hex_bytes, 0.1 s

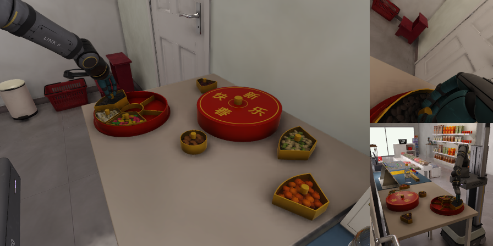R -287 345 739, 2 100 6, 6 -6 100, 7, tips 13 30 104, 18 49 105, 3 49 105. Base. Camera 1254, -3 54 84, 100 5 0

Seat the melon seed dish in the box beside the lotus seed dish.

8017F7832800800800FFF7FF7D280C7FA8207FF806814808800800800
